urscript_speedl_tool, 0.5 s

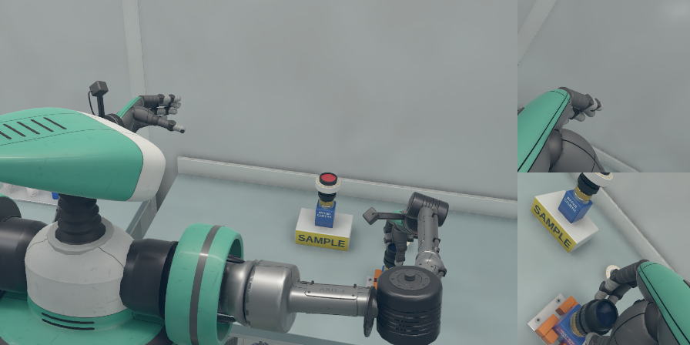R 306 1011 1167, 1 100 -1, -6 1 100, 36, tips 14 21 124, 24 72 125, 6 72 125, -10 41 58, -21 41 52. L -161 752 1302, 96 20 17, 17 1 -98, 96, tips 15 12 123, 21 -106 124, 4 -106 125, -13 -107 122, -28 -104 102. Base. Camera 1126, 1 57 82, 100 -1 0

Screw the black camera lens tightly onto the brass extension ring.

speedl(in_tool([0.003, 0.001, 0.000, 0.01, 0.01, 1.50]), a=5) # right
rq_move(205) # right
set_thumb([0.005, 0.039, -0.011]) # right
set_index([-0.001, -0.020, -0.005]) # right
set_middle([0.000, -0.020, -0.006]) # right
set_ring([0.000, 0.003, 0.000]) # right
set_little([-0.001, 0.001, 0.000]) # right
speedl(in_tool([0.000, 0.000, 0.000, 0.00, 0.00, 0.00]), a=5) # left
rq_move(0) # left
set_thumb([0.000, 0.000, 0.000]) # left
set_index([0.000, 0.000, 0.000]) # left
set_middle([0.000, 0.000, 0.000]) # left
set_ring([0.000, 0.000, 0.000]) # left
set_little([0.000, 0.000, 0.000]) # left
set_base([0.000, 0.000, 0.000])
